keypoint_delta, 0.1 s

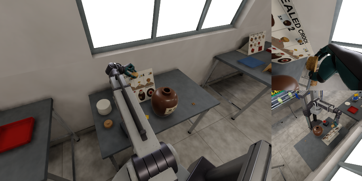R -8 546 732, 79 61 6, -5 -4 100, 48, tips 15 14 122, 24 78 123, 6 77 123, -8 28 64, -17 30 57. Base. Head -42 45. Camera 885, 0 71 71, 100 0 0

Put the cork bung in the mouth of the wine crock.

R501499499499500515500501485t501520496i499488499m500488497r500500499l501500501 B472487500
